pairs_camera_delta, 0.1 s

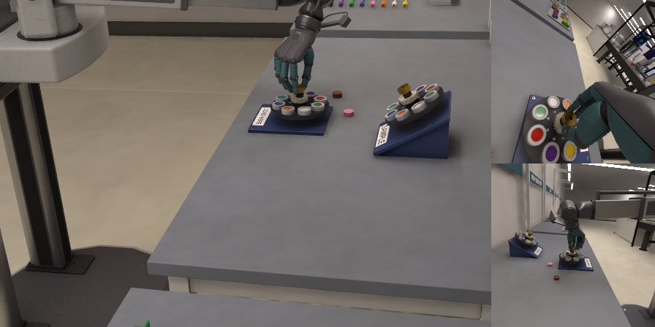R 129 -188 1987, 6 89 45, -67 37 -64, 22, tips 16 28 122, 22 66 123, 4 63 123, -12 61 119, -27 62 108. Base. Camera 831, -7 -89 -45

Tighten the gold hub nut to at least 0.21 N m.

position x=-1 y=+0 z=+0 rotation rx=+0.1 ry=-0.2 rz=+0.2 grip=-15 thumb thumb_x=+0 thumb_y=+6 thumb_z=-1 index index_x=-1 index_y=-4 index_z=-1 middle middle_x=+0 middle_y=-2 middle_z=-1 ring ring_x=+0 ring_y=+0 ring_z=+0 little little_x=+0 little_y=-1 little_z=+0 | base forward=+0 left=+0 turn_left=+0.0
